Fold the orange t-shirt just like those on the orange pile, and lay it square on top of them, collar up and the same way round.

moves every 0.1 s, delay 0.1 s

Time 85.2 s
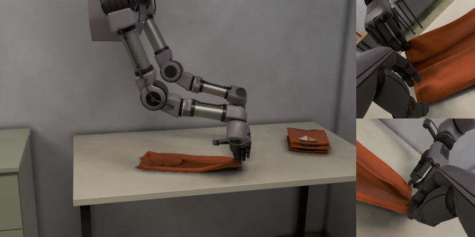C516 R557667672514596526514472595000t515541625i521554626m505553627r489547622l472548609e477597646 L561673707502599490501510599038t515480625i523427626m505427626r487427622l466426610e492592739

L501508499502500501500
L501507499502500501500
L501506499502500501500
L500505500
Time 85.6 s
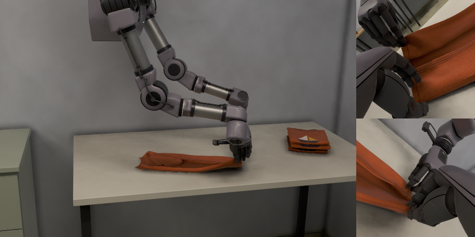C516 R557667672514596526514472595000t515541625i521554626m505553627r489547622l472548609e477597646 L561676707501600493501507600037t515479624i523427626m505427626r487427622l466426610e495590739

L500503500
hold
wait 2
L500501500
L500502500
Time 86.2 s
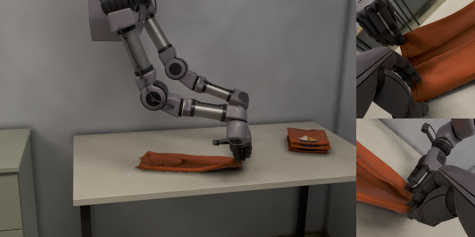C516 R557667672514596526514472595000t515541625i521554626m505553627r489547622l472548609e477597646 L561677706500600493501507600037t515479624i523427626m505427626r487427622l466426610e497589738

L500503500
L500503500
L500503500
L500503500
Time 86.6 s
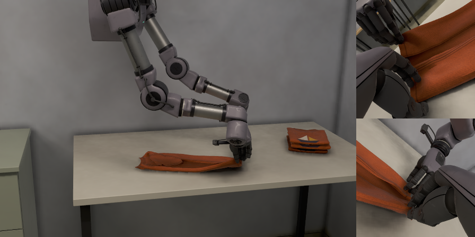C516 R557667672514596526514472595000t515541625i521554626m505553627r489547622l472548609e477597646 L561678706500600493501507600037t515479624i523427626m505427626r487427622l466426610e498589738

L500503500
L500503500
Lm500499500
hold
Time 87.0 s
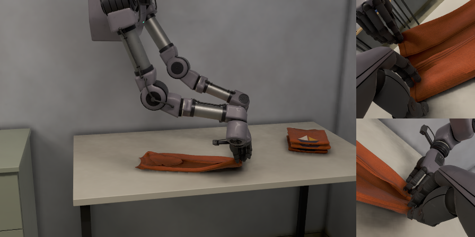C516 R557667672514596526514472595000t515541625i521554626m505553627r489547622l472548609e477597646 L562679706500600493501507600037t515479624i523427626m505428625r487427622l466426610e499588739

Li500500499
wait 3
Lt499497500i500502500m500503500r500503500l501503500
Lt499496500i500503500m500504500r500505500l501504500
Lm500504500
L498502499t500496500i500503500m500504500r500505500l501504500
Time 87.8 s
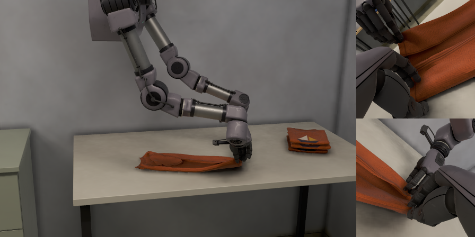C516 R557667672514596526514472595000t515541625i521554626m505553627r489547622l472548609e477597646 L562679707500600493500507600035t515479624i523428625m505429625r487430622l467428610e499588738

Lt500496500i500503500m500504500r500505500l501505500
Lt500496500m500504500r500505500l501505500
Lt500496500i500503500m500504500r500505500l501506500
Lt500495500i500503500m500504500r500505500l501506500
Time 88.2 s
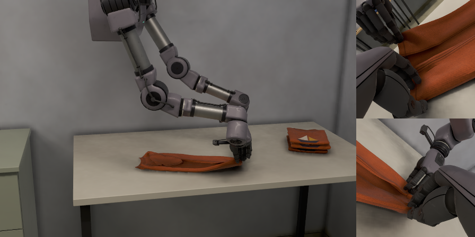C516 R557667672514596526514472595000t515541625i521554626m505553627r489547622l472548609e477597646 L562679706500600493501507600028t515475624i522431625m505433625r488436622l468434610e499588738

Lt500495500m500504500r500505500l501506500
L499502501t500495500i500503500m500504500r500505500l501506500
Lt500495500i500503500m500504500r500505500l501506500
L499503501t500495500i500503500m500504500r500505500l501506500
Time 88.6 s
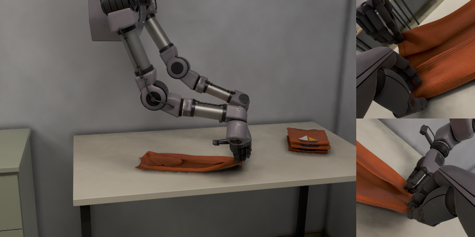C516 R557667672514596526514472595000t515541625i521554626m505553627r489547622l472548609e477597646 L562679706500600493501507600021t515471624i522434625m505436625r488442622l469441610e499588738

Lt500495500i500504500m500504500r500505500l501507500
Lt500494499m500504500r500505500l501507499
Lt500494499i500504500m500504500r500505500
L498502502t500494500i500504500m500505500r500505500
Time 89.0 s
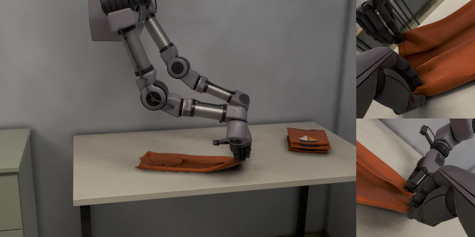C516 R557667672514596526514472595000t515541625i521554626m505553627r489547622l472548609e477597646 L562679706500600493501507600013t515466625i522437625m505440625r489448622l471449610e499588738

Li500504500m500499500l500501500
L498503502t500496500i500505500
Lt500494500i499506500r500501500
Lt500493500i500502500
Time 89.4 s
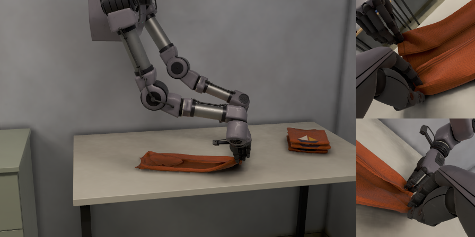C516 R557667672514596526514472595000t515542625i521554626m505553627r489547622l472548609e477597646 L562679706500600493501507600007t515461625i522439626m505441625r489452622l472452609e499588738

Lt500493500i500501499
Lt501492498i499508498m500501500r500495500l499495500
Lt503481492i499515496m500505499r500496500l499496500
Lt504471485i498521493m500509497
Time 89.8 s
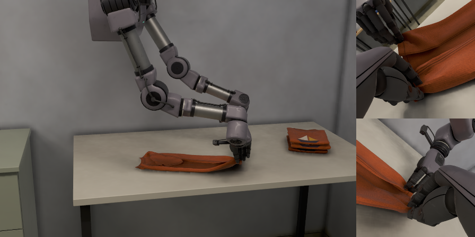C516 R557667672514596526514472595000t515542625i521554626m505553627r489547622l472548609e477597646 L562679706500600493500507600003t514457626i522439626m505439625r489452622l472451609e499588738

L499503502t505468483i498522491m500510496
Lt505469484
hold
L498502502
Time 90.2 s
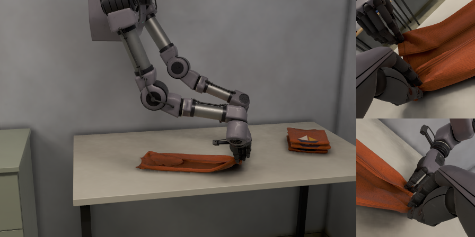C516 R557667672514596526514472595000t515542625i521554626m505553627r489547622l472548609e477597646 L562679706500600492500508600000t514455624i521441627m505440625r489449622l471448609e499588738

hold
L499503501
hold
hold
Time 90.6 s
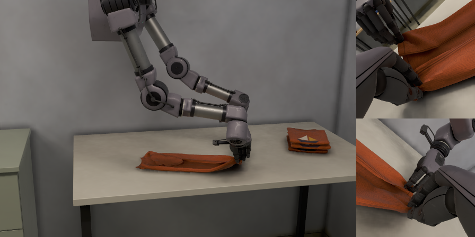C516 R557667672514596526514472595000t515542625i521554626m505553627r489547622l472548609e477597646 L562679706500600493500507600000t514455624i521441627m505440625r489449622l471448609e499588738

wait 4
L499502501
hold
hold
R499499500 L498499501499500499500
R498497500501500499500 L498494502497500498500
R496495500501500498500 L497491502496500498500
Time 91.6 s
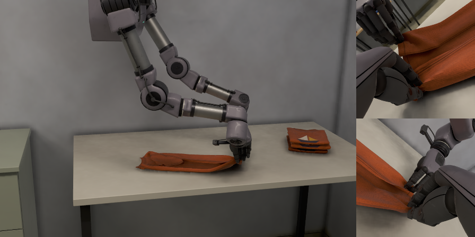C516 R557667672515596526514472595000t515542625i521554626m505553627r489547622l472548609e477597646 L562679706501600492501508600000t514455624i521441627m505440625r489449622l471448609e498589739

R496494500501500498500 L497488502495500498500
R497493500501500498500 L496486502494500497500
R496493500502500498500 L496484502494501496500
R495493500502500498500 L495485502494501496500
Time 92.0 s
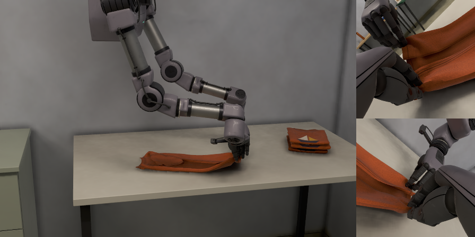C516 R556665672517595527513471595000t515542625i521554626m505553627r489547622l472548609e474598646 L560673707504599485501515599000t514455624i521441627m505441625r489449622l471448609e491593741

R495493499501500498500 L495484502493500496500
R495493500501500497500 L494484503493500496500
R496492501502500497500 L493485503494501496500
R496492500502500498500 L493486502495501496500
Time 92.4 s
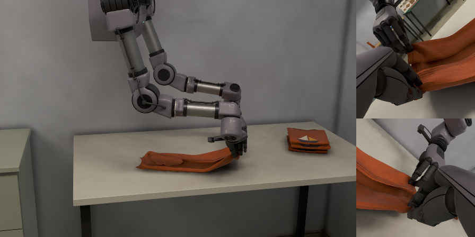C516 R554661672521593529512468594000t515542625i521554626m505553627r489547622l472548609e469599646 L558667707510596476503524597000t514455624i521441627m505440625r489449622l471448609e483597744

R496493500501500498500 L493486502495501496500
R496494500501500498500 L492487502495501496500
R496494500501500498500 L492489502496501496500
R497495500501500498500 L493490502496500497500
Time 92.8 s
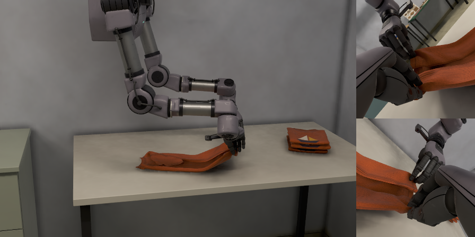C516 R552658672524592531511466593000t515542625i521554626m505553627r489547622l472548609e465600645 L555660708516594469506531595000t514455624i521441627m505440625r489449622l471448609e476599746

R498496500 L494492501497500497500
R499498500 L496495501
hold
hold
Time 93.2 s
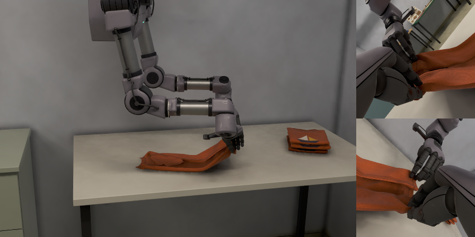C516 R551657672525591532510465593000t515542625i521554626m505553627r489547622l472548609e463601645 L553657709520592465507534594000t514455624i521441627m505440625r489449622l471448609e471600748

hold
hold
hold
R496496500501499499500 L497496501499500499500
R493491500501499498500 L494491501498501498500
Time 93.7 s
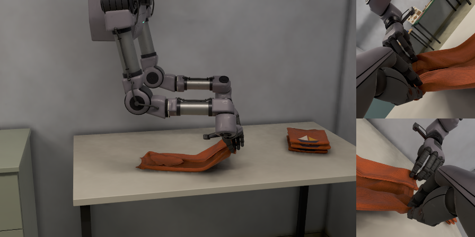C516 R552656672525591532510465593000t515542625i521554626m505553627r489547622l472548609e463601645 L553657709520592465507534594000t514455624i521441627m505440625r489449622l471448609e471600748

R489489500501500497500 L491488502498501498500
R489489500501500497500 L492487502498500498500
R488488500501499497500 L490487502498500498500
R487488501501499497500 L489487501498501497500
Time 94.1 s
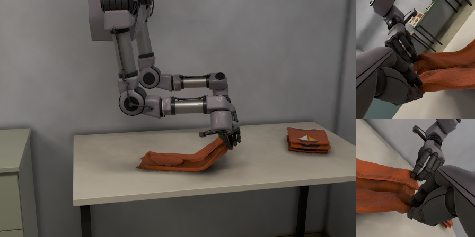C516 R548652672529590533508463593000t515542625i521554626m505553627r489547622l472548609e458601645 L550652709522590463509536593000t514455624i521441627m505440625r489449622l471448609e467601749

R486487501502499497500 L487486501498501497500
R484487501502499497500 L486486502497500496500
R483487500502499496500 L485487502497500496500
R482488501502500496500 L484487502498501496500
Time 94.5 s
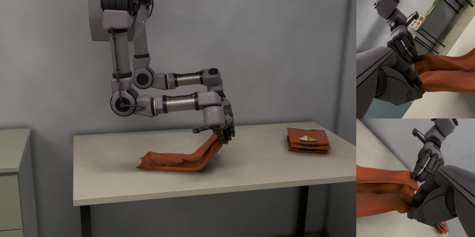C516 R542646673532588535505461592000t515542625i521554626m505553627r489547622l472548609e450602644 L545646710526588460511539591000t514455624i521441627m505440625r489449622l471448609e459602751

R481487501502500495500 L482487502498501496500
R480488502501499495500 L480488502497501496500
R478488502501499495500 L478488503497501496500
R477488502502499495500 L477488503498501495500
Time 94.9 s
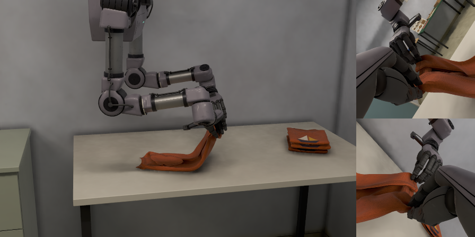C516 R534641673538585537502459591000t515542625i521554626m505553627r489547622l472548609e439602643 L538641711531585456515541590000t514455624i521441627m505440625r489449622l471448609e450602753

R476490501502499495500 L476490502497501495500
R475492501502499495500 L475493502497501495500
R474495502502499495500 L474496503498501495500
R473498502501499495500 L473499502498500495500
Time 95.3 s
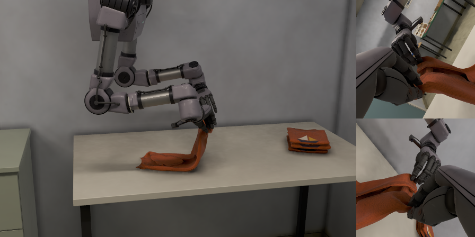C516 R524636674544581540498457590000t515542625i521554626m505553627r489547622l472548609e427600641 L528636712536580453519543588000t514455624i522441627m505440625r489449622l471448609e438600756

R473499502500499495500 L472500501498500496500
R471500503500500495500 L471500503499501496500
R471500503501500495500 L471500503499501495500
R472501502501500495500 L473500503499500495500
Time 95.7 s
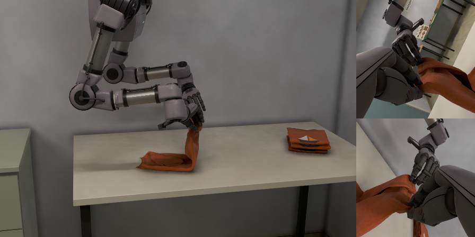C516 R513635675549577540494457590000t515542625i521554626m505553627r489547622l472548609e414595640 L516635713541577451522544587000t514455624i522441627m505440625r489449622l471448609e425597759

R473502501500500495500 L473502502499500496500
R472504502499500496500 L473505502500500496500
R472508503499500497500 L473508502501500496500
R473512503499500497500 L474511502501499497500
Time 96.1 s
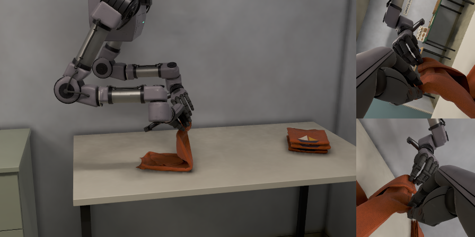C516 R501636676555573540491458590000t515542625i521554626m505553627r489547622l472548609e402589639 L504636714546573450525543587000t514455624i522441627m505440625r489449622l471448609e413591762

R475514502499501497500 L475515502501499497500
R477515502498501497500 L476516502501499497500
R477516502498501497500 L478516502501500497500
R478516502 L479516501501500498500
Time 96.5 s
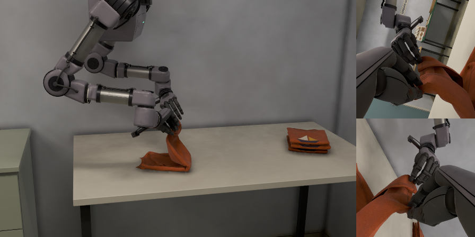C516 R490642677558572538490460591000t515542625i521554626m505553627r489547622l472548609e394583641 L494642715551572452526540588000t514455624i522441627m505440625r489449622l471448609e404585763

R480516502499500498500 L481515501501499498500
R483515501498500498500 L482515501501499498500
R483516502498501499500 L483516502501499498500
R485516502499501499500 L484516501501499499500
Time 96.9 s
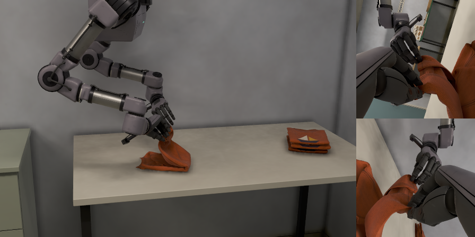C516 R482648678561570536489462592000t515542625i521554626m505553627r489547622l472548609e389579642 L486648715554571454526538589000t514455624i522441627m505440625r489449622l471448609e400582763

R486516502499501499500 L486516501501499499500
R487517501499501499500 L487516501501500499500
R488516501499501499500 L488516501501500499500
R489515501 L489514501501499499500
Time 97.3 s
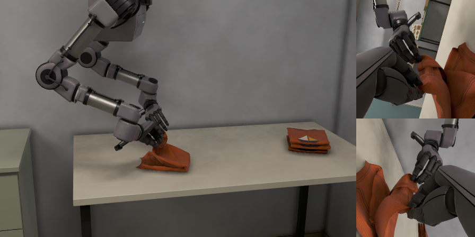C516 R476655678563570534490464593000t515542625i521554626m505553627r489547622l472548609e388578643 L480655716555570455526536589000t514455624i522441627m505440625r489449622l471448609e398580763

R490513501499500500500 L491513500
R492512501499500499500 L492512501501500499500
R496507500 L496507500
hold
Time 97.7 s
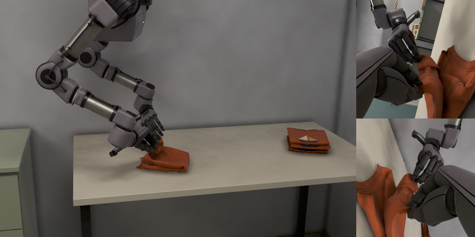C516 R472661679564570533490465593000t515542625i521554626m505553627r489547622l472548609e388578643 L476661716557570457526535590000t514455624i522441627m505440625r489449622l471448609e398580763

L500500500
hold
hold
hold
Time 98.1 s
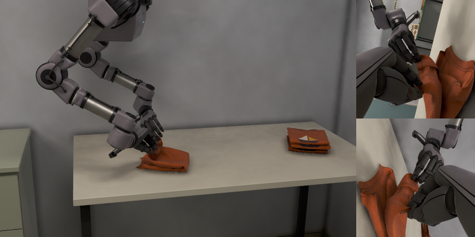C516 R471662679564569533490465593000t515542625i521554626m505553627r489547622l472548609e388578643 L475662716557570457526535590000t514455624i522441627m505440625r489449622l471448609e398580763

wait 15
R498502501499501500500 L498502500500499500500
R496505501 L497504500501499499500
R495506501499501499500 L495506501501499499500
R495507500499501499500 L495507501501499499500
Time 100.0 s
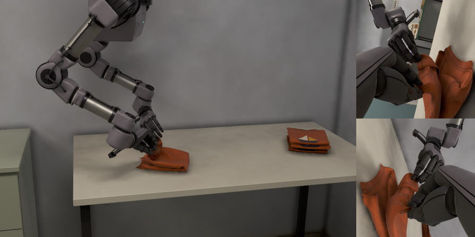C516 R470663679564570531491466594000t515542625i521554626m505553627r489547622l472548609e388578644 L475662716558570457525534590000t514455624i521441627m505440625r489449622l471448609e397580763

R495508501498502499500 L495508501501499499500
R494508501498502499500 L495509500502499498500
R495508501498502499500 L495509500502498498500
R496508500498501499500 L496508499502498499500
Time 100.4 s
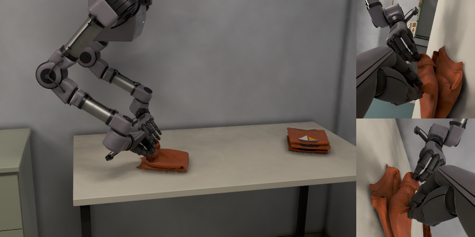C516 R468666679566569528493468595000t515542625i521554626m505553627r489547622l472548609e387578645 L473666717560569460525532592000t514455624i521441627m505440625r489449622l471448609e397580762

R497508501498501499500 L497508500502498499500
R498508501498502500500 L497508500502498499500
R498507501498502500500 L498507500502499499500
R499506500498501500500 L498505500502499500500
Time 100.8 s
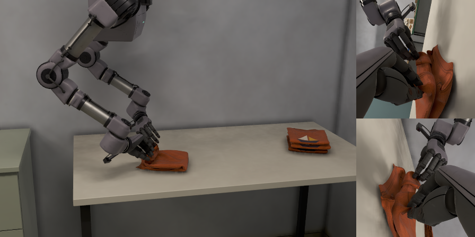C516 R467669679568569525495471596000t515542625i521554626m505553627r489547622l472548609e388578646 L471669717562569463522529593000t514455624i521441627m505440625r489449622l471448609e397580761

L499503500
R500501500
hold
hold
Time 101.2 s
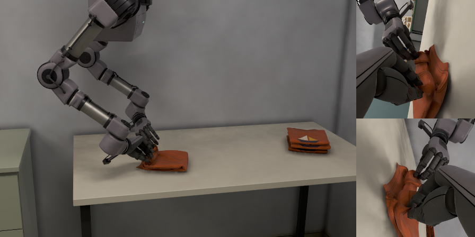C516 R467671679568570523495473596000t515542625i521554626m505553627r489547622l472548609e388578647 L471671717563570465522527594000t514455624i521441627m505440625r489449622l471448609e397580760

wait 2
Rt504529486i499482493m500490495r500502500l500502500 Lt505473486i498520492m500508497r500499500l500499500
Rt502513493i500494496m500500497r499510501l498510501 Lt503490494i499509496m500501498r499492500l499493501
Rt500491499i501509499m500509498r499515501l496517501 Lt501512500i501495499m500494500r499489500l497487501
Rt500483500i501514500m500515499r498517500l496518501 Lt501520501i501490499m500490500r499484500l497485500
Rt500480501i501515500m500516500r499510499l498511500 Lt501523501i501488499m500490501r499489500
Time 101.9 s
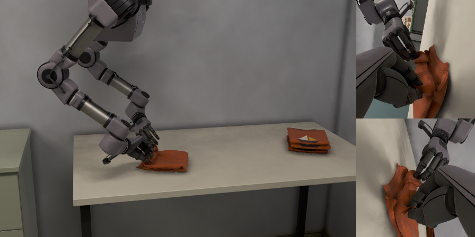C516 R467671679568570523495473596000t515541623i521556625m505556625r489555622l470557610e388578647 L471671717563570465522527594001t514456623i521441626m505439624r488443622l470441610e397580760

Rt500487501m500510501r499508499l499505499 Lt500515501i501492500m500495501r499492500l499494499
Rt500496500i500503499m500503500r499506500l499504499 Lt500505500i500498500m500499500
Ll500498500
Ri500499500 Lt500498500
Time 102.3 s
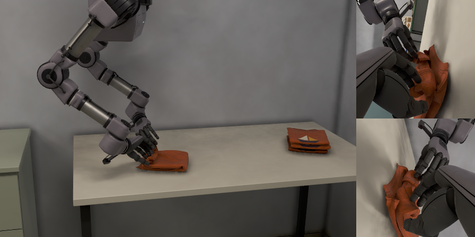C516 R467671679568570523495473596031t515524625i523570625m505570625r487567621l468568610e388578647 L471671717563570465522527594033t515477625i523430625m505430626r487431622l467431609e397580760

hold
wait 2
R499499499
R499498497500501501500 L499498502500500501500
R498497496501500502500 L498496503500500502500
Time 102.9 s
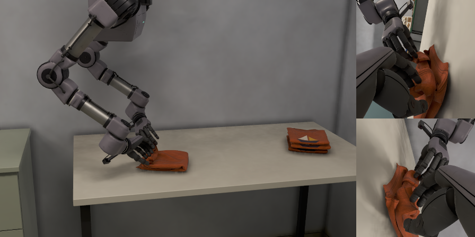C516 R467671679568570523496473596030t515524624i522569625m505570625r487570622l467571609e388578647 L471671717563570465522527594030t515476625i522431625m505431625r487430622l467430609e397580760

R499495497501500504500 L498495504500500504500
R500494497501500504500 L499495503500500505500
R501493497501500505500 L500494503499501505500
R501493497501499505500 L500493502499501505500
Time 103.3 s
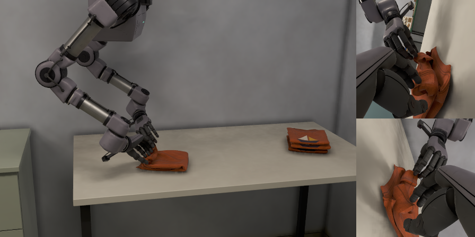C516 R466669678564573524497471596030t515524624i522569625m505570625r487570622l467571609e387577646 L470669718558573465520529594030t515476625i522431625m505431625r487430622l467430609e396578761

R501492497502499506500 L501492503499501506500
R501492497502499506500 L501492502499501506500
R500492498502499505500 L501492502500500506500
R501492498501499505500 L502492501500500505500
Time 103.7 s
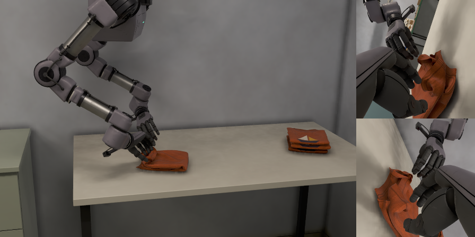C516 R466665677557578527498469595030t515524624i522569625m505570625r487570622l467571609e386576645 L470666719551578463519532593030t515476625i522431625m505431625r487430622l467430609e395578762

R501492498501499505500 L501492501499501505500
R501493499501500504500 L502492501499501504500
R500494500502500504500 L502493501499501504500
R500495500 L501495500
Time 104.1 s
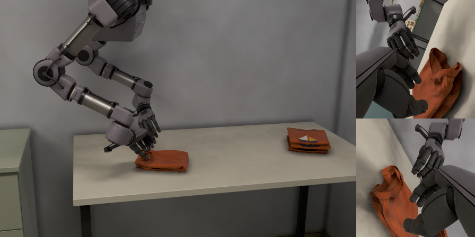C516 R466662676552581529500467594030t515524624i522569625m505570625r487570622l467571609e385576644 L470662720545581462518534593030t515476625i522431625m505431625r487430622l467430609e395577763

L501498500500500501500
hold
hold
hold
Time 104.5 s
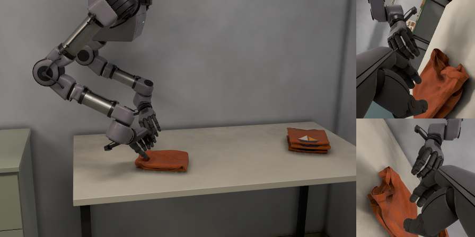C516 R466661676550581529500466594030t515524624i522569625m505570625r487570622l467571609e385575644 L470661720544581462517534592030t515476625i522431625m505431625r487430622l467430609e395577763

hold
hold
hold
R502495498500500504500 L502495502501500503500
R503490497500500507500 L504490503501500507500
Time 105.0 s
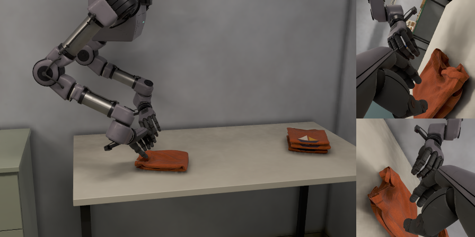C516 R466661676550581529500466594030t515524624i522569625m505570625r487570622l467571609e385575644 L470661720544581462517534592030t515476625i522431625m505431625r487430622l467430609e395577763

R505486495500500510500 L506486504502499510500
R507485494499500511500 L507485506502499511500
R509484493499500512500 L509483506502499512500
R511483494500500514500 L512483506503500513500
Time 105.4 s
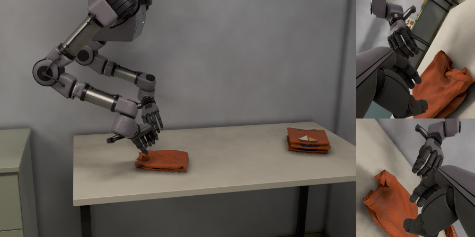C516 R468656674539587529505466594030t515524624i522569625m505570625r487570622l467571609e385576644 L472656722533587464512534593030t515476625i522431625m505431625r487430622l467430609e395577763

R512484492500500515500 L514484505503500514500
R514486492499500514500 L515486504503499514500
R515487493498500513500 L517487504504499513500
R517487493497500512500 L518488504505500512500
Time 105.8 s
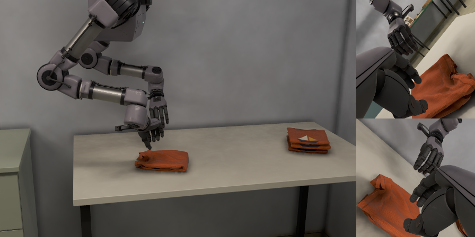C516 R472650671521594529511469594030t515524624i522569625m505570625r487570622l467571609e390580643 L477650724515594468505531595030t515476625i522431625m505431625r487430622l467430609e400582762

R519489493497500512500 L520489503505500511500
R520490493497500512500 L520490503505500511500
R520492494498500511500 L520491504504500510500
R519493494498500510500 L520493504504500510500
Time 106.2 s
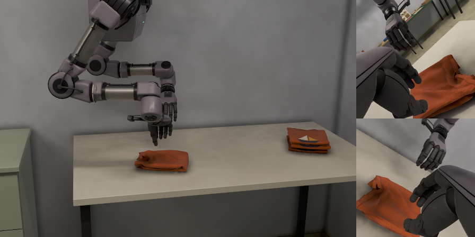C516 R479645668504597525516475595030t515524624i522569625m505570625r487570622l467571609e399587643 L484645726499597475500525597030t515476625i522431625m505431625r487430622l467430609e410589759

R517495495498500509500 L518495503503500508500
R515496496498500507500 L515496502502500507500
R509498497499500504500 L508498502
R502500499 L503500501501500501500
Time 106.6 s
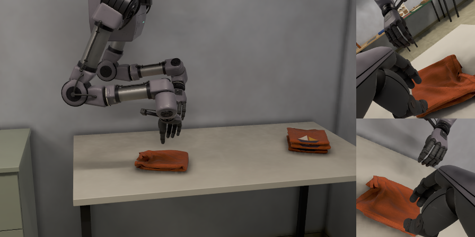C516 R486643665491597522519480596030t515524624i522569625m505570625r487570622l467571609e410593642 L491643727487597480497520598030t515476625i522431625m505431625r487430622l467430609e420595758

hold
hold
R499503504502501498500t500502500i500499500m500499500r500498500l500498500 L499503497498499499500t500497500i500502500m500501500r500502500l500502500
R498507507503501497500t500505500i500495500m500495500r500495500l501495500 L496507494496499498500t500494500i500505500m500505500r501506500l501505500
